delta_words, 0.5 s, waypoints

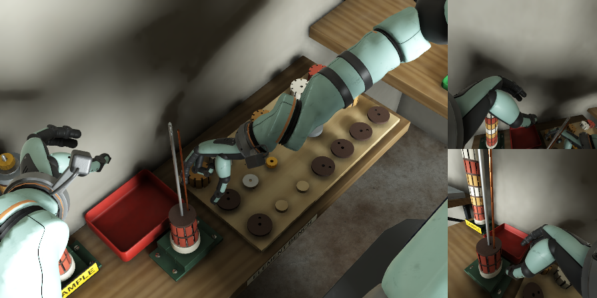R -54 842 573, -34 83 -44, -80 -2 59, 34, tips 13 8 105, 12 71 105, 6 37 56. L -175 568 447, 51 57 64, 78 1 -63, 40, tips 13 -13 104, 18 -65 105, 4 -66 105. Base. Camera 949, -1 79 62, 100 2 0

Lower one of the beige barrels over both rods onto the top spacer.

R right 10 down 29 away 61 cw 32 tipright 1 open 1t500499500i500501500m500500505 L right 0 open 1t500501499i500500500m500500500 B500500500
